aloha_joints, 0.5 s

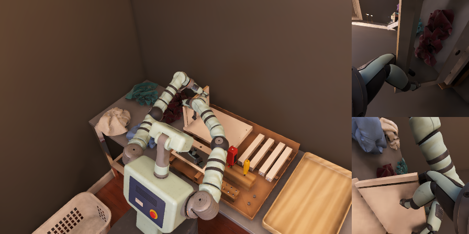R joints 123 10 -74 46 120 -46 -35, 627 259 223, 48 26 -84, -14 97 22, 35, tips 12 15 104, 18 63 106, 3 63 105. L joints 100 45 -25 31 119 -97 -71, 778 261 214, 57 -6 -82, 3 100 -4, 32, tips 13 -17 104, 17 -62 106, 4 -62 105. Torso joints 110. Base. Camera -333 -604 1373, 50 52 -69, 65 -75 -9
[1.746, 0.791, -0.442, 0.537, 2.081, -1.686, -1.236, 0.40, 0.013, -0.017, 0.104, 0.017, -0.062, 0.106, 0.004, -0.062, 0.105, 2.147, 0.174, -1.289, 0.794, 2.093, -0.796, -0.609, 0.43, 0.012, 0.015, 0.104, 0.018, 0.063, 0.106, 0.003, 0.063, 0.105, 0.110, 0.000, 0.000, 0.000]

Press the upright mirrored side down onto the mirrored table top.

[1.746, 0.790, -0.442, 0.537, 2.081, -1.686, -1.236, 0.40, 0.012, -0.016, 0.104, 0.017, -0.062, 0.106, 0.003, -0.062, 0.105, 2.139, 0.160, -1.285, 0.773, 2.089, -0.792, -0.626, 0.43, 0.013, 0.015, 0.103, 0.019, 0.063, 0.106, 0.003, 0.063, 0.105, 0.110, 0.000, 0.000, 0.000]
